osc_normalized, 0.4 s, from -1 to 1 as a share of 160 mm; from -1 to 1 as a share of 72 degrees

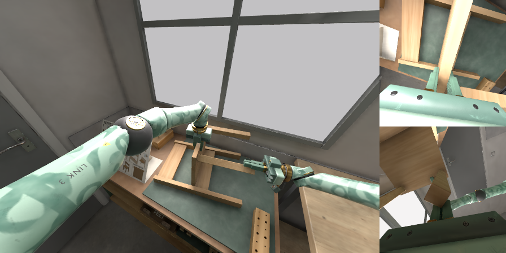R 471 -216 292, 23 97 2, -96 23 14, 2. L 571 -11 272, 3 0 -100, -23 -97 -1, 20. Base. Head 3 36. Camera 118 5 736, 80 5 -59, 6 -100 0

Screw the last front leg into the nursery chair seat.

[0.012, 0.001, 0.091, 0.001, 0.003, -0.002, 0.91, 0.007, -0.003, -0.006, 0.000, 0.000, 0.000, 1.00, 0.000, 0.000, 0.001, 0.000, 0.000]
